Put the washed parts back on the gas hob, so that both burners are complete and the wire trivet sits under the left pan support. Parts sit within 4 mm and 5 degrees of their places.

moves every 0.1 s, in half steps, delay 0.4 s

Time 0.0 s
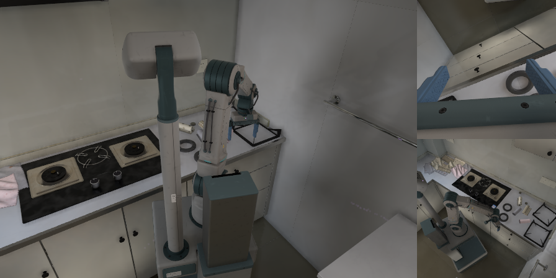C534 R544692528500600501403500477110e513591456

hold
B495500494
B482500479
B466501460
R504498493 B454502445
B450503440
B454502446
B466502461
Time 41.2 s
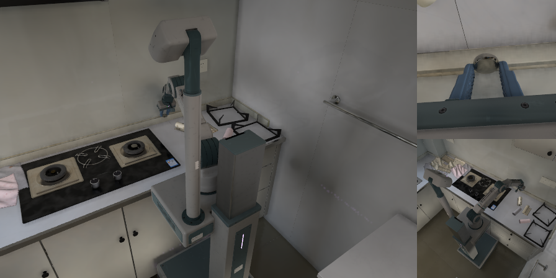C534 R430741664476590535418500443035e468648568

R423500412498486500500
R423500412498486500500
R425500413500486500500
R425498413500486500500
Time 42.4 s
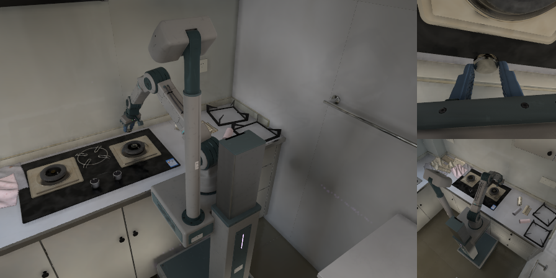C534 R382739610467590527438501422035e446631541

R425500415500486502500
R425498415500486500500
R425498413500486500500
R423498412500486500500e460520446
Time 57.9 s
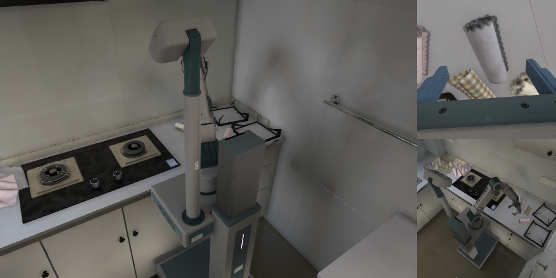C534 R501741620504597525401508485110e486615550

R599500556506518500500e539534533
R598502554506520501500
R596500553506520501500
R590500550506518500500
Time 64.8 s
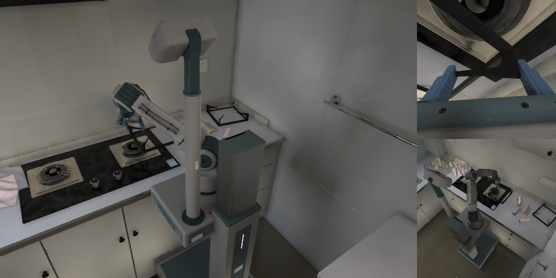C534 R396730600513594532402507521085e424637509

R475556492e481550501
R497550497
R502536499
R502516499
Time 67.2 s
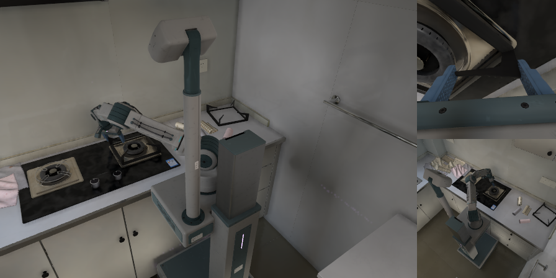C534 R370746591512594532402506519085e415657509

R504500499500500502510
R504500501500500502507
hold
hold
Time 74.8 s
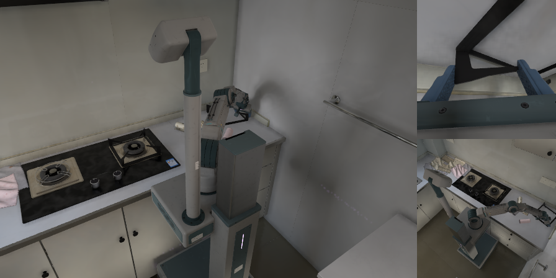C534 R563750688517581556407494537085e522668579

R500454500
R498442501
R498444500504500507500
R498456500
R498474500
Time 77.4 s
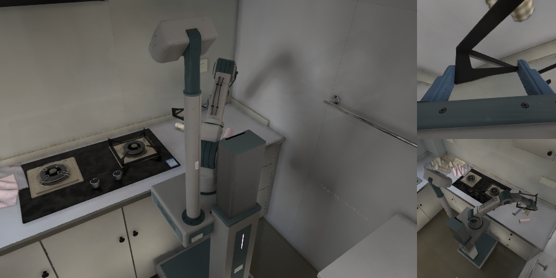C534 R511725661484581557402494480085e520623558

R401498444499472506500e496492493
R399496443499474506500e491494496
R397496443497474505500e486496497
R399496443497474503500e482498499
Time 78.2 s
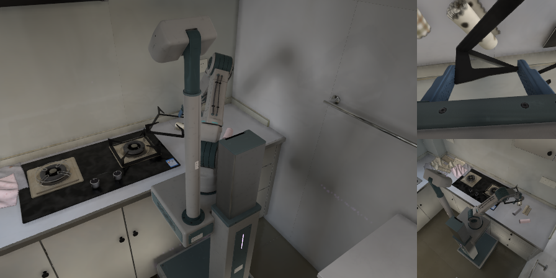C534 R467725637461581545420494440085e514616552

R401496442495478505500e462502503
R401496444495480505500e458504502
R401496444495482503500e452504500
R403496444497484503500e451502500
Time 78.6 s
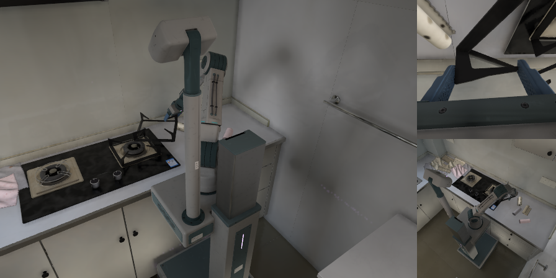C534 R445725626454581537432494427085e507615552

R403496444497484503500e447504497
R403496444497484503500e445506496
R403496444495484503500e442508493
R403496444495486503500e440510491
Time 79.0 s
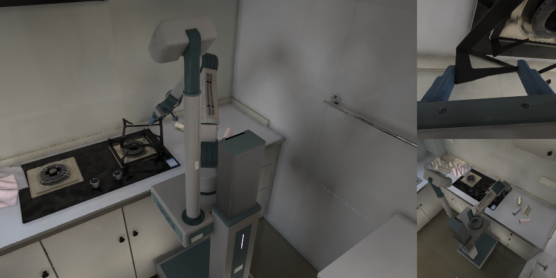C534 R426726615449581530442493419085e497615552

R403496444495488503500e437510486
R403496444495488503500e436512484
R405496445495488503500e435514481
R405496445495490503500e434516477
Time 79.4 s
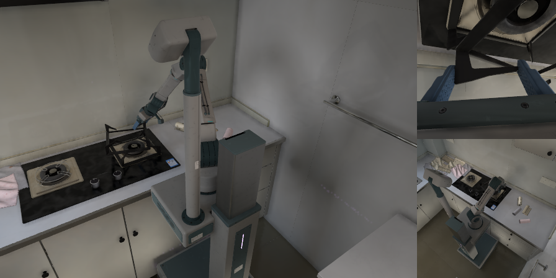C534 R402726602446581523453494412085e484615550

R405494445497492503500e434516475
R403494444497492503500e435520473
R404496447495492503500e435524473
R404498447495492503500e435528471
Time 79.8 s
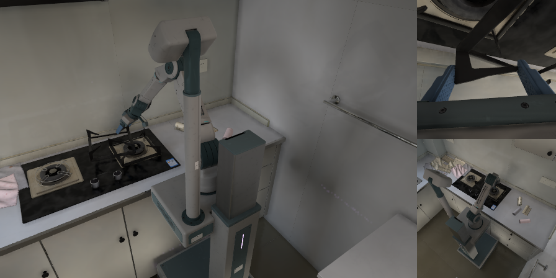C534 R381726591444581518461493408085e468617545

R404496447495492503500e438530470
R405496445496492501500e438536470
R404494447496492501500e439540470
R402496446495492503500e441544471
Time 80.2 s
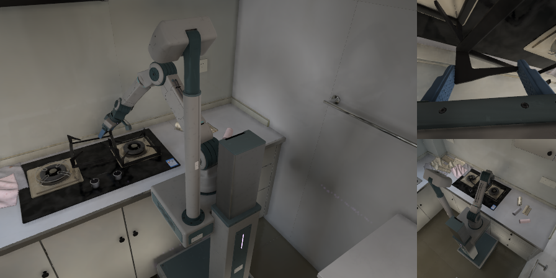C534 R360726579443581515467493406085e453621537

R402498446497492503500e443550473
R406504449497492503500e442558475
R413520453495492503500e445570482
R426540458495494503500e450576493
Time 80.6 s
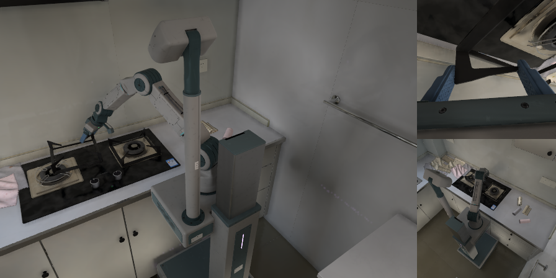C534 R339726568443581511472493404085e438628528

R456556477e464566503
R486560490e480550515
R504550501495498503500e491534520
R505534503e495522519
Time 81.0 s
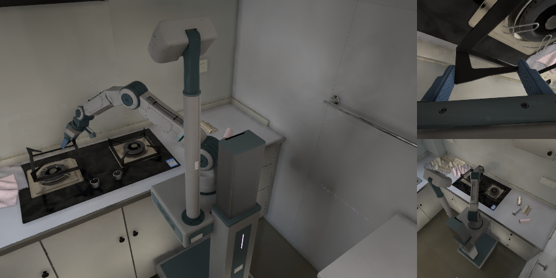C534 R319728556442581507478493403085e425641520

R502514500e498512516
Re501508513
R502494499e501500511
R502494499494500500500e503500511
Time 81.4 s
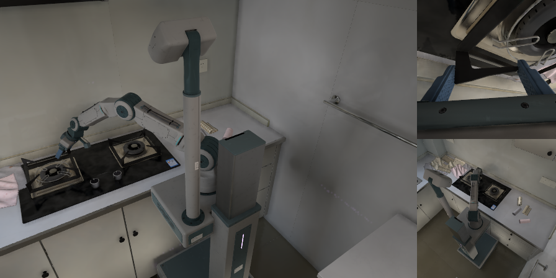C534 R313741553441581507480494402085e420652520

Re500502508
R502494499494500500500e502500509
Re502500509
R502496499e504500509
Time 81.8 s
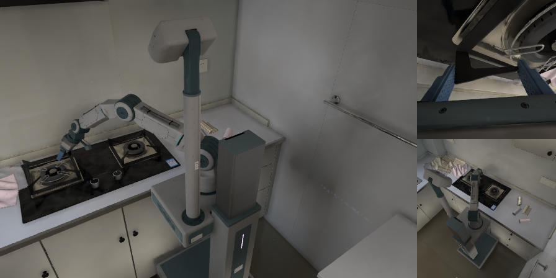C534 R313744553441581507480493402085e420653520

Re503500511
Re502500509
Re502500509
R504502499e502502509
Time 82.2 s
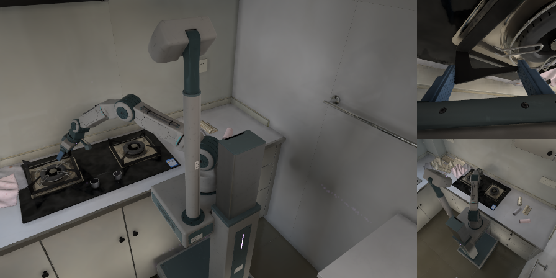C534 R313744553442581505480493402085e419654521

R504510501e502506509
R504514501496500499500e500510508
R502510499e500508508
Re502504509
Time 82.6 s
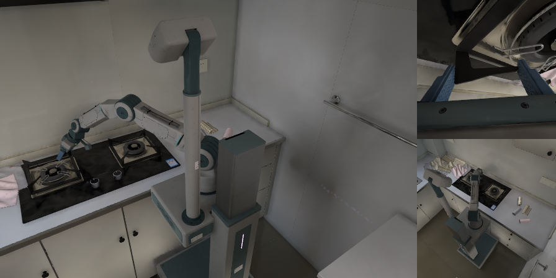C534 R313744553442581505480493402085e419654521

Re501502511
Re504498509
Re504498509
Re504500509
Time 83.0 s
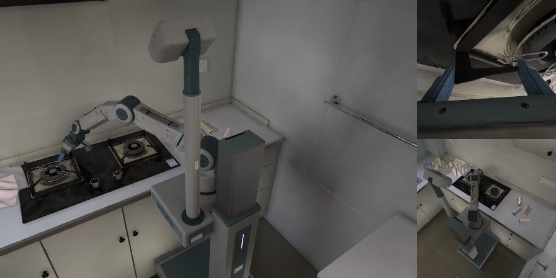C534 R313747554443582506480493402085e419655521

Re504500509
Re504498509
Re504498509
R500500500500500500510e504502509
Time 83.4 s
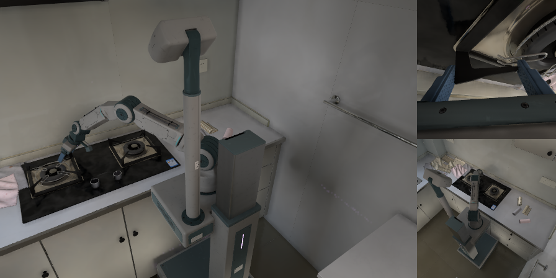C534 R314747553443582506480493402085e419655521

R500500500500500500506
hold
hold
hold
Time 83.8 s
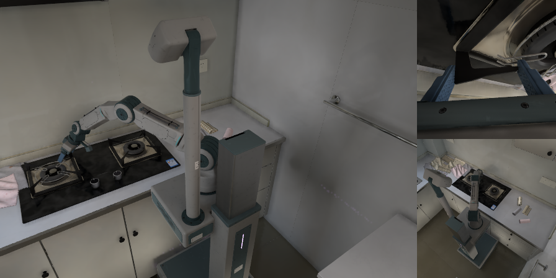C534 R314747553443582506480493402085e419655521

hold
R500498500
hold
hold
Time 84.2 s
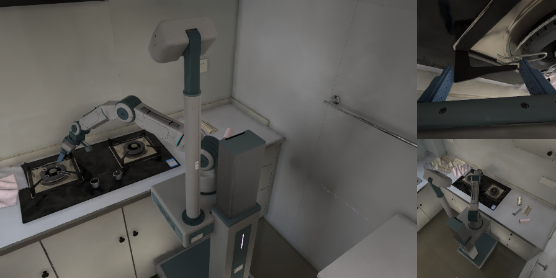C534 R313747553443582506480493402091e419656522

hold
R502478500
R504456499500500500518
R514432493
R530422487
R555424479
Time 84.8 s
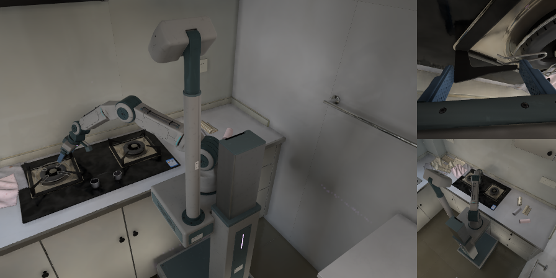C534 R313747553443582506480493402091e419656522

R576440470
R588452463500500500500
R590460461
R588464463
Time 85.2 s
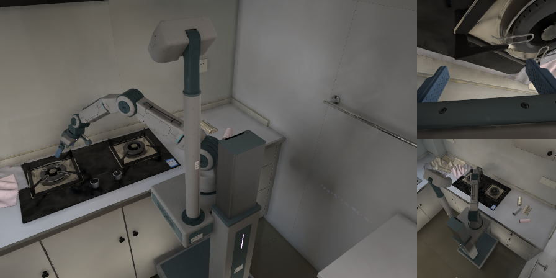C534 R316734552443582506480493402109e423645520

R581466467
R562474475
R544484482
R523494491
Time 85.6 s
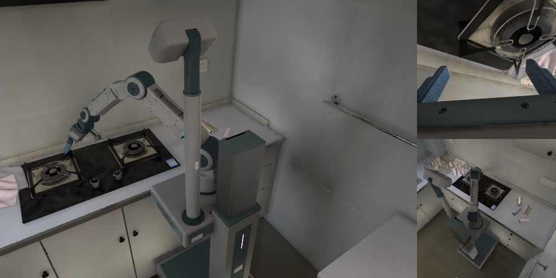C534 R334723545442581506480493402109e437624518

hold
hold
hold
hold
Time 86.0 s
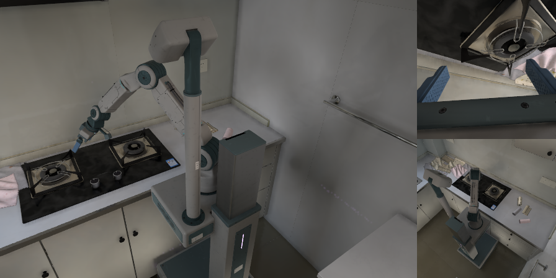C534 R348717540442581506480493402109e447613516

hold
hold
hold
hold
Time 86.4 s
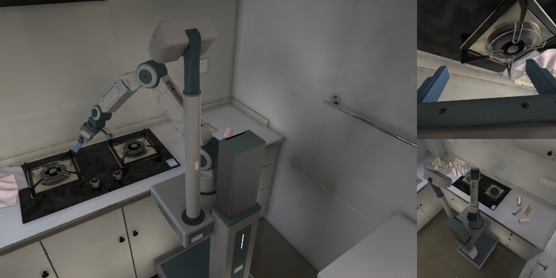C534 R348717539442582506480493402109e448613516

hold
hold
hold
hold
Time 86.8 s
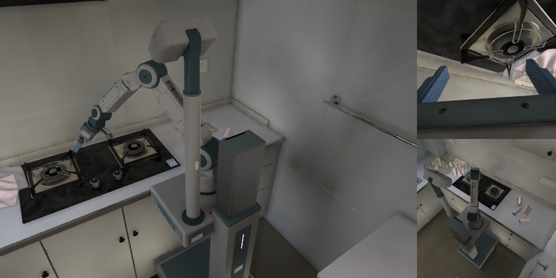C534 R348717539443582506480493402109e448613516

hold
hold
hold
hold
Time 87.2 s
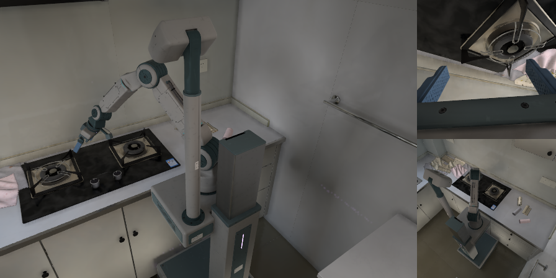C534 R348717539443582506480493402109e448613516

done
